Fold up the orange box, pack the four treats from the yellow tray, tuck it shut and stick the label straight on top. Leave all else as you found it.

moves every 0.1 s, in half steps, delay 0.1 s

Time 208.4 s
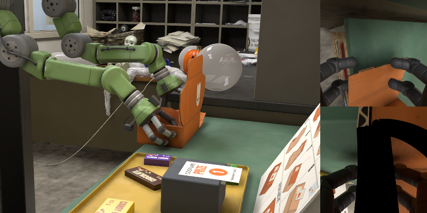C512 R513587529572565476532500595005t518492629i518513625m482512629r482491629e394527556 L526584615552585488579447469048t519532631i518468631m482468631r482531631e421528648

L498442481491500505500
L494448472486498506500
L493456465479496507500
L493464463473492509500m500502500e511498496
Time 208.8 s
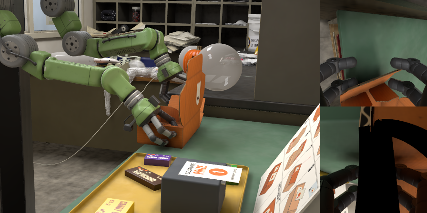C512 R513587529572565476532499595005t518492629i518514625m482512629r482491629e394527555 L525572610550585481581447474048t519532631i518468631m482467631r482531631e422526648

L495472464470488512500e513500497
L500480469467482513500m500503499e512498499
L504490473466478515500m500504499e509498500
L503500477467474517500m500504499
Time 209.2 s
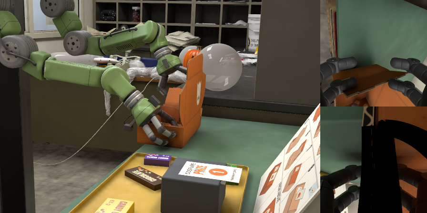C512 R513587529572565476532499595005t518492629i518514625m482512629r482491629e394527555 L524565603546583467586449492048t519531631i518468631m482467631r482532630e423526647

L500500478467472517500
L498500477469472518500
L498502477471472517500
L501502476472470515500m500499500
